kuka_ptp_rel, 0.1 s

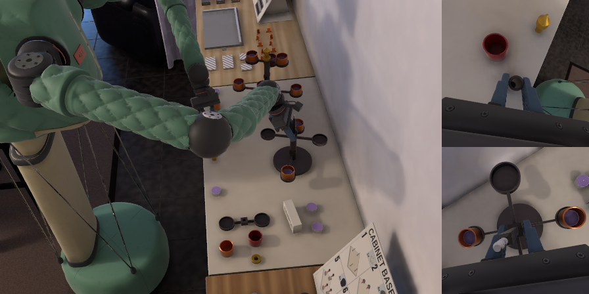R joints 88 31 -115 98 -126 65 98, 873 -117 150, 42 -13 -90, -29 -96 0, 29. L joints 59 53 -100 122 -129 35 3, 569 91 50, 15 -57 -81, -97 -26 0, 23. Torso joints 847. Base. Camera 634 -1354 1397, -2 70 -72, 100 -6 -8

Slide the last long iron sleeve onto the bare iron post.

R: GRIP(40.7)
L: GRIP(1.1)
